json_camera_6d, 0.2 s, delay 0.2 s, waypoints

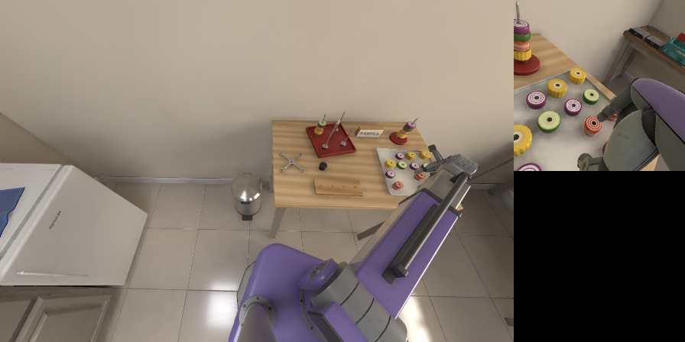R 733 -5 816, -9 26 96, 95 -27 16, 27, tips 15 16 122, 15 79 123, 6 36 87, -9 32 78, -18 32 70. Base. Camera 811, 0 -52 -85
{"arm": {"position": [0.733, -0.005, 0.816], "rotation": [-0.298, -0.929, 0.219, 0.950, -0.267, 0.163], "gripper": 0.027, "thumb": [0.015, 0.016, 0.122], "index": [0.015, 0.079, 0.123], "middle": [0.006, 0.036, 0.087], "ring": [-0.009, 0.032, 0.078], "little": [-0.018, 0.032, 0.070]}, "base": [0.000, 0.000, 0.000]}

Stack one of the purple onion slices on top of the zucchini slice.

{"arm": {"position": [0.788, 0.055, 0.838], "rotation": [-0.275, -0.939, 0.207, 0.958, -0.247, 0.148], "gripper": 0.026, "thumb": [0.015, 0.016, 0.122], "index": [0.015, 0.080, 0.123], "middle": [0.007, 0.036, 0.087], "ring": [-0.009, 0.032, 0.077], "little": [-0.018, 0.032, 0.071]}, "base": [0.000, 0.000, 0.000]}
